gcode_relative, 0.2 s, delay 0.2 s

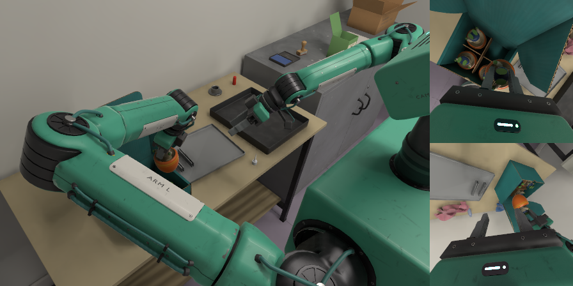R 544 -123 266, 44 59 -67, -62 75 25, 60. L 632 87 228, 34 7 -94, 41 -91 8, 30. Base. Camera 31 467 906, 52 -52 -68, -68 -74 4

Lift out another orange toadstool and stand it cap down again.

T2 G91 G1 X14.1 Y7.0 Z-13.3 A1.4 B-1.3 C1.4 S22.8
